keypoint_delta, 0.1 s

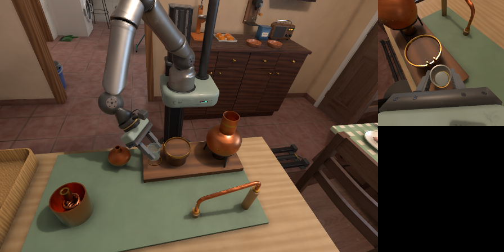R -70 533 448, 63 75 -21, -31 0 -95, 46. Camera 1429, 7 66 75, 99 -11 0

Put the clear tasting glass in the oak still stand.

R502505502497500495501500504
